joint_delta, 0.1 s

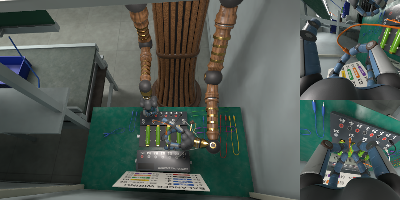R joints -5 -16 1 123 1 -92 -57, 480 -208 170, 26 4 -97, 45 88 16, 26, tips 0 -24 177, 22 0 176, 0 22 175, -22 0 175. L joints -10 31 8 58 73 -101 -37, 686 -92 326, -26 -94 -21, -78 33 -53, 4, tips 0 11 162, 115 0 177, 0 -12 162, -115 0 177. Torso joints 622. Base. Camera 934 -63 1466, -39 -11 -92, -4 99 -10

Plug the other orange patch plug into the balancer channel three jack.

R490503513513512526427503t500497502i505500503m500505503r495500503 L500500500499499501500496t500488490i500500500m500517487r500500500 B500500500
